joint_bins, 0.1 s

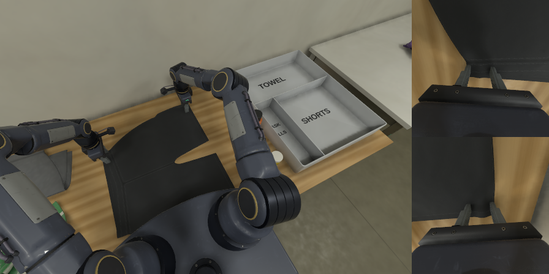R joints 10 80 21 41 -46 66 -75, 665 -201 14, 0 0 -100, 100 1 0, 44. L joints 9 60 3 82 -36 42 -69, 546 226 15, 0 0 -100, -100 0 0, 45. Torso joints 578. Base. Head -25 59. Camera 34 -29 776, 46 -22 -86, -42 -91 0

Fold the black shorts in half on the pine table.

128 127 128 129 128 128 128 94 128 127 128 129 128 127 128 95 128 128 128 128 128 128
